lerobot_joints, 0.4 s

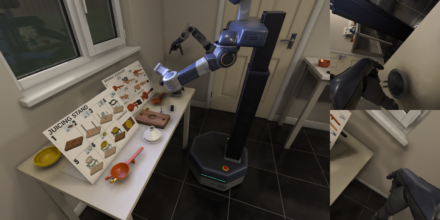R joints 55 64 -51 104 49 -97 24, 518 -287 264, 0 0 -100, 100 0 0, 72, tips 15 -12 123, 15 106 124, 6 44 75, -10 40 66, -22 39 60. L joints 21 64 -88 69 110 -86 -136, 413 -6 63, 7 -44 -89, 99 16 0, 68, tips 15 10 124, 15 -103 125, 6 -44 74, -10 -40 66, -21 -39 60. Torso joints 535. Base. Camera 44 1117 671, 32 -76 -57, -93 -37 -3
{"right_j1.pos": 54.5, "right_j2.pos": 64.0, "right_j3.pos": -51.5, "right_j4.pos": 103.8, "right_j5.pos": 48.9, "right_j6.pos": -97.3, "right_j7.pos": 23.8, "right_grip.pos": 75, "right_thumb_x.pos": 15.1, "right_thumb_y.pos": -12.3, "right_thumb_z.pos": 123.0, "right_index_x.pos": 15.3, "right_index_y.pos": 105.5, "right_index_z.pos": 123.8, "right_middle_x.pos": 6.0, "right_middle_y.pos": 43.8, "right_middle_z.pos": 74.6, "right_ring_x.pos": -9.8, "right_ring_y.pos": 40.4, "right_ring_z.pos": 66.3, "right_little_x.pos": -21.7, "right_little_y.pos": 39.2, "right_little_z.pos": 60.1, "left_j1.pos": 21.4, "left_j2.pos": 64.5, "left_j3.pos": -87.9, "left_j4.pos": 68.7, "left_j5.pos": 109.9, "left_j6.pos": -85.8, "left_j7.pos": -136.2, "left_grip.pos": 71, "left_thumb_x.pos": 15.1, "left_thumb_y.pos": 9.6, "left_thumb_z.pos": 123.8, "left_index_x.pos": 15.4, "left_index_y.pos": -102.7, "left_index_z.pos": 124.6, "left_middle_x.pos": 6.1, "left_middle_y.pos": -43.5, "left_middle_z.pos": 74.3, "left_ring_x.pos": -9.7, "left_ring_y.pos": -40.5, "left_ring_z.pos": 66.2, "left_little_x.pos": -21.5, "left_little_y.pos": -38.8, "left_little_z.pos": 59.8, "t1.pos": 534.6, "forward.pos": 0.0, "left.pos": 0.0, "turn_left.pos": 0.0}

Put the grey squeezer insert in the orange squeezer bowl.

{"right_j1.pos": 54.5, "right_j2.pos": 64.0, "right_j3.pos": -51.5, "right_j4.pos": 103.8, "right_j5.pos": 48.9, "right_j6.pos": -97.3, "right_j7.pos": 23.8, "right_grip.pos": 75, "right_thumb_x.pos": 14.9, "right_thumb_y.pos": -12.0, "right_thumb_z.pos": 123.1, "right_index_x.pos": 15.6, "right_index_y.pos": 105.6, "right_index_z.pos": 124.2, "right_middle_x.pos": 6.0, "right_middle_y.pos": 44.0, "right_middle_z.pos": 74.7, "right_ring_x.pos": -9.8, "right_ring_y.pos": 40.6, "right_ring_z.pos": 66.5, "right_little_x.pos": -21.3, "right_little_y.pos": 39.9, "right_little_z.pos": 60.8, "left_j1.pos": 20.5, "left_j2.pos": 61.7, "left_j3.pos": -88.5, "left_j4.pos": 65.6, "left_j5.pos": 108.0, "left_j6.pos": -84.7, "left_j7.pos": -139.2, "left_grip.pos": 71, "left_thumb_x.pos": 15.2, "left_thumb_y.pos": 10.0, "left_thumb_z.pos": 124.3, "left_index_x.pos": 15.4, "left_index_y.pos": -103.1, "left_index_z.pos": 125.1, "left_middle_x.pos": 6.1, "left_middle_y.pos": -43.5, "left_middle_z.pos": 73.7, "left_ring_x.pos": -9.7, "left_ring_y.pos": -40.8, "left_ring_z.pos": 66.2, "left_little_x.pos": -20.5, "left_little_y.pos": -38.9, "left_little_z.pos": 59.8, "t1.pos": 534.6, "forward.pos": 0.0, "left.pos": -0.1, "turn_left.pos": 0.0}
